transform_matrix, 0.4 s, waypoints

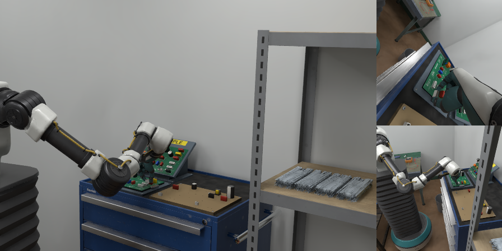R 488 -376 47, 34 -6 -94, 25 97 3, 8, tips 14 30 124, 15 61 126, 6 44 68, -10 41 60, -21 40 55. Base. Camera -1160 -1129 590, 93 33 -18, 34 -94 3
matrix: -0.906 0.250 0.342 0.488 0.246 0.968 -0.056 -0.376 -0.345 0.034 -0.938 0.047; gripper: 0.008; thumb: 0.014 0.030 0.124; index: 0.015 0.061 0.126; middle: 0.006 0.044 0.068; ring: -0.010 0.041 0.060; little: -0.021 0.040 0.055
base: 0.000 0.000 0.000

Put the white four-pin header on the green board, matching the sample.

matrix: -0.906 0.249 0.341 0.491 0.246 0.968 -0.052 -0.310 -0.343 0.037 -0.938 0.039; gripper: 0.000; thumb: 0.015 0.035 0.123; index: 0.016 0.056 0.124; middle: 0.006 0.044 0.067; ring: -0.011 0.041 0.060
